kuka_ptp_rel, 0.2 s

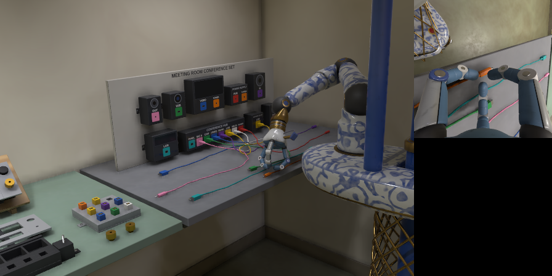R joints 59 77 75 138 -64 42 10, 308 165 26, -21 56 -80, 66 69 30, 19, tips 0 -18 132, 15 9 133, -15 9 133. Torso joints 513. Base. Camera -556 1262 526, 71 -65 -26, -69 -73 -5

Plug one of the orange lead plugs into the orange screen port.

PTP_REL {A1 -0.58, A2 0.44, A3 -0.82, A4 -0.21, A5 -0.57, A6 -0.32, A7 -0.30}
GRIP(19.2)
